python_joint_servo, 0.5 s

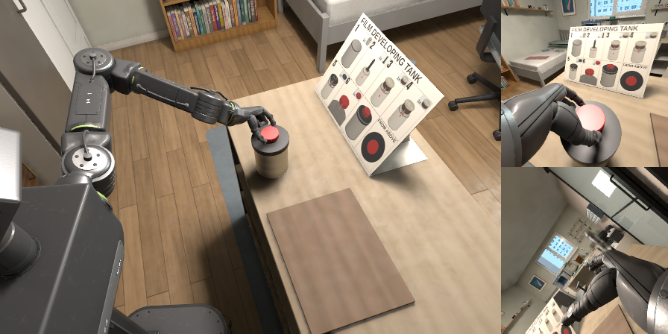R joints 17 25 -5 119 62 -37 75, 549 -130 286, 27 95 14, 96 -27 -1, 81, tips 13 -10 103, 18 89 104, 3 90 105, -11 90 102, -24 88 86. L joints 68 106 -84 127 39 -44 119, 438 461 150, 51 -31 -80, -51 -86 1, 31, tips 15 -9 105, 14 -67 105, 5 -38 52, -9 -36 47, -19 -35 42. Torso joints 700. Base. Camera 446 -227 887, -7 61 -79, 100 -2 -10
right.servo_j([0.300, 0.445, -0.086, 2.073, 1.074, -0.642, 1.305])
right.gripper.move(0.081)
right.move_thumb(0.013, -0.010, 0.103)
right.move_index(0.018, 0.089, 0.104)
right.move_middle(0.003, 0.090, 0.105)
right.move_ring(-0.011, 0.090, 0.102)
right.move_little(-0.024, 0.088, 0.086)
left.servo_j([1.187, 1.853, -1.458, 2.210, 0.680, -0.767, 2.083])
left.gripper.move(0.031)
left.move_thumb(0.015, -0.009, 0.105)
left.move_index(0.014, -0.067, 0.105)
left.move_middle(0.005, -0.038, 0.052)
left.move_ring(-0.009, -0.036, 0.047)
left.move_little(-0.019, -0.035, 0.042)
torso.move(0.700)
base.move(0.000, 0.000, 0.000)

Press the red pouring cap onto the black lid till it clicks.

right.servo_j([0.300, 0.445, -0.085, 2.075, 1.073, -0.643, 1.307])
left.servo_j([1.187, 1.854, -1.450, 2.214, 0.694, -0.775, 2.074])
left.gripper.move(0.036)
left.move_thumb(0.015, -0.005, 0.105)
left.move_index(0.014, -0.070, 0.105)
left.move_little(-0.018, -0.036, 0.042)
